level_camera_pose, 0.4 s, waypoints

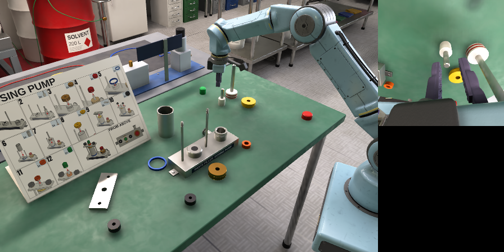R 115 591 1080, 1 100 -1, 21 1 98, 26. Base. Camera 693, 0 59 80, 100 0 0
R529648520501600499521501598026 B500500500

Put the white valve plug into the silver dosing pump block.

R530648520501600499517500599026
